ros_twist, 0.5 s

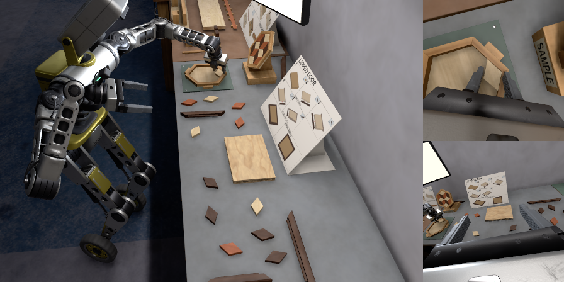R 394 -177 1213, 81 51 -29, 54 -84 1, 110. L 411 554 880, 4 44 -90, 100 -10 0, 43. Base. Camera 875 -989 1897, -23 69 -69, 95 31 0

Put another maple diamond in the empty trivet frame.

right_twist: {linear: {x: 0.080, y: 0.014, z: -0.107}, angular: {x: -0.11, y: 0.28, z: -0.15}}
right_gripper: {position: 0.051}
left_twist: {linear: {x: 0.010, y: -0.112, z: 0.085}, angular: {x: -0.01, y: -0.01, z: -0.19}}
left_gripper: {position: 0.051}
cmd_vel: {linear: {x: 0.000, y: 0.000}, angular: {z: 0.000}}
